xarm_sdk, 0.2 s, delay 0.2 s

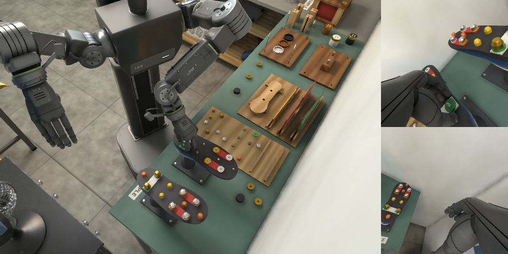R 434 -368 476, 0 0 -100, 100 0 0, 81, tips 13 -10 103, 18 89 104, 3 90 105, -11 90 102, -24 88 86. L 479 -72 193, 0 0 -100, -98 -21 0, 29, tips 12 -19 105, 20 -59 105, 5 -61 105, -8 -34 54, -18 -33 48. Base. Camera 891 -315 1015, -47 30 -83, 52 85 2
right.set_servo_cartesian([433.9, -368.4, 475.8, -179.9, -0.1, 90.0])
right.set_gripper_position(850)
right.move_thumb(12.5, -10.4, 103.3)
right.move_index(17.8, 89.0, 104.3)
right.move_middle(3.3, 89.6, 105.3)
right.move_ring(-10.6, 89.9, 102.2)
right.move_little(-23.7, 87.8, 85.8)
left.set_servo_cartesian([478.9, -72.0, 193.4, 180.0, 0.0, -77.9])
left.set_gripper_position(303)
left.move_thumb(12.4, -18.7, 104.6)
left.move_index(20.1, -59.4, 105.5)
left.move_middle(5.2, -60.6, 105.4)
left.move_ring(-8.1, -33.7, 53.6)
left.move_little(-18.4, -33.0, 47.7)
base.move(0.0, 0.0, 0.0)

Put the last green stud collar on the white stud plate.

right.set_servo_cartesian([433.6, -368.4, 476.0, -179.9, -0.1, 90.0])
left.set_servo_cartesian([478.9, -70.2, 204.1, 180.0, 0.0, -77.9])
left.set_gripper_position(318)
left.move_thumb(12.4, -17.6, 104.6)
left.move_index(20.2, -61.6, 105.1)
left.move_middle(5.2, -60.4, 105.3)
left.move_ring(-8.1, -33.7, 54.9)
left.move_little(-17.7, -32.4, 49.7)
base.move(-0.2, 0.2, 0.0)
